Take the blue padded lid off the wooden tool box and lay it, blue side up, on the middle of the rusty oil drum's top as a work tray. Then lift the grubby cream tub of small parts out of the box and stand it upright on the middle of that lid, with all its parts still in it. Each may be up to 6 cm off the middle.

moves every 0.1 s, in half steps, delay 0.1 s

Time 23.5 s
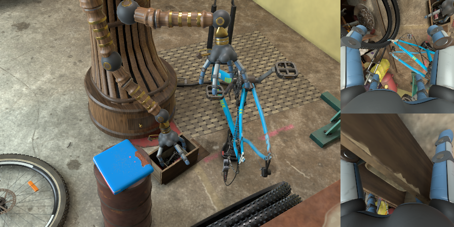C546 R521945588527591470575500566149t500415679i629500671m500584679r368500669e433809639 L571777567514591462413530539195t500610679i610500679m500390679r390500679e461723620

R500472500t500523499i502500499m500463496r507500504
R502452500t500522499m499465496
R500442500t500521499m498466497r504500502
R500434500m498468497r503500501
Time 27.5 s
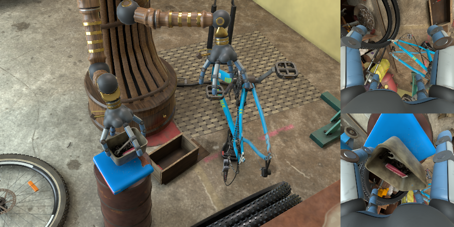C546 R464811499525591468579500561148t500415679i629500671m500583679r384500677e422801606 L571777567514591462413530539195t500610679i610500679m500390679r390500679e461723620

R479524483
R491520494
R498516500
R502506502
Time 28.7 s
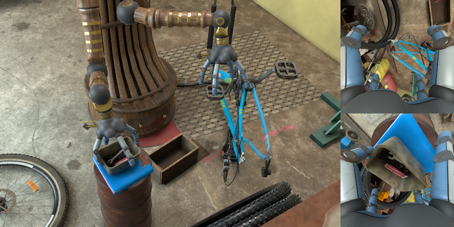C546 R458819494525591468579500561153t500412679i629500671m499585679r384500677e419802607 L571777567514591462413530539195t500610679i610500679m500390679r390500679e461723620

Rt500493501i504500497m501508500r493500497
Rt500489500i509500494m501511500r482500490
Ri513500490r480500488
Rt500496499i509500493r482500488
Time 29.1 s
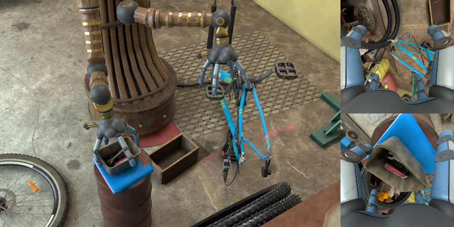C546 R458819494524591467579501561166t500405680i633500669m500591679r377500674e420802607 L571777567514591462413530539195t500610679i610500679m500390679r390500679e461723620

R500492502t500495500i505500495m500507500r487500490
R494476507t500493500i505500496m500509500r491500493
R490456516498500498500t500495500i505500496r493500495
R483436525495500495500i508500493
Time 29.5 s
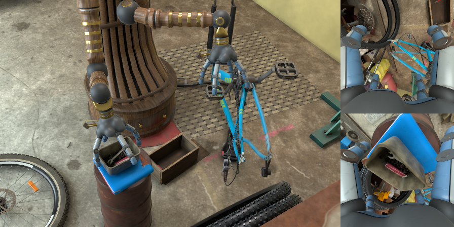C546 R458817495524591467579501561184t500397679i640500663m500601679r358500661e420802607 L571777567514591462413530539195t500610679i610500679m500390679r390500679e461723620

R474426535491500492500i504500496
R465426550486500489500i502500498
R455432560481500486500
R452442565481500486500
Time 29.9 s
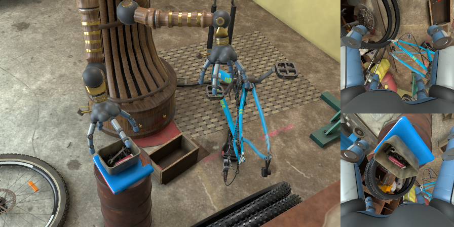C546 R451800504531586459580501561190t500395679i646500658m500605679r354500658e416805615 L571777567514591462413530539195t500610679i610500679m500390679r390500679e461723620

R451456567484498487500
R457468558488498489500
R469478542493500492500
R485488523
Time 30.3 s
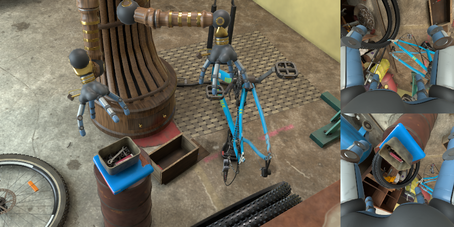C546 R442791515538578450579501561190t500395679i646500657m500605679r354500658e412809625 L571777567514591462413530539195t500610679i610500679m500390679r390500679e461723620

hold
hold
hold
hold
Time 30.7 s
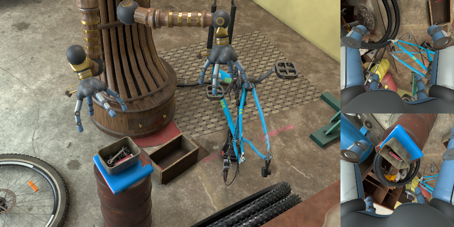C546 R440790518539577449580500561190t500395679i646500657m500605679r354500658e411809627 L571777567514591462413530539195t500610679i610500679m500390679r390500679e461723620

hold
R500498502
hold
hold
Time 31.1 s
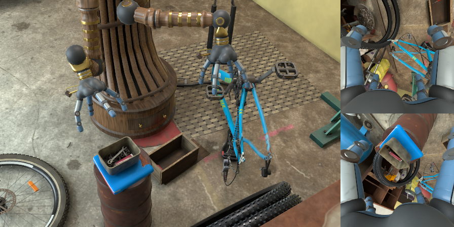C546 R440790518539577449580500561190t500395679i646500657m500605679r354500658e411809627 L571777567514591462413530539195t500610679i610500679m500390679r390500679e461723620

hold
hold
hold
hold
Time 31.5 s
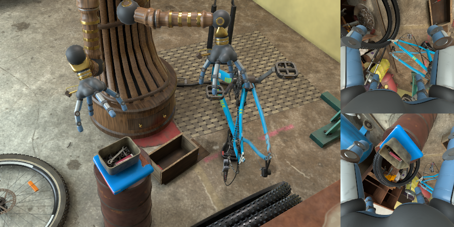C546 R440790518539577449580500561190t500395679i646500657m500605679r354500658e411809627 L571777567514591462413530539195t500610679i610500679m500390679r390500679e461723620

done
